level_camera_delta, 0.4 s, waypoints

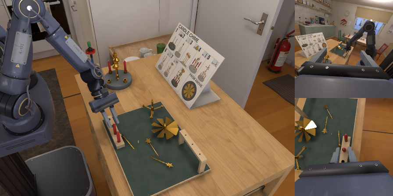R -155 731 668, 35 82 -45, -79 0 -61, 25. L -520 367 1195, 71 10 -70, -69 -12 -71, 110. Base. Camera 827, -1 66 75, 100 1 0

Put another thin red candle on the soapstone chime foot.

R500520500500500500500 L501500499500501500500 B500500500
